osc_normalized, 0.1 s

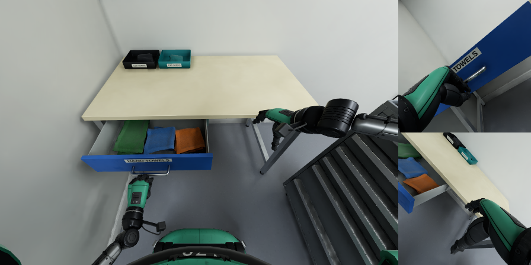R 451 -232 900, 8 2 -100, 95 30 8, 96, tips 15 -12 123, 21 106 124, 4 106 125, -13 107 122, -28 105 102. L 368 215 678, 72 2 -70, -70 0 -72, 0, tips 15 -38 124, 21 -48 125, 4 -43 121, -12 -47 120, -27 -53 110. Base. Head 0 44. Camera 129 0 1297, 63 0 -77, 0 -100 0

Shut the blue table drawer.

[0.000, 0.000, 0.000, 0.000, 0.000, 0.000, -1.00, 0.000, 0.000, 0.000, 0.000, 0.000, 0.000, 0.000, 0.000, 0.000, 0.000, 0.000, 0.000, 0.000, 0.000, 0.000, 0.063, 0.000, 0.000, 0.000, 0.000, 0.000, 1.00, 0.000, 0.000, 0.000, 0.000, 0.000, 0.000, 0.000, 0.000, 0.000, 0.000, 0.000, 0.000, 0.000, 0.000, 0.000, 0.000, 0.000, 0.000, 0.000, 0.000]
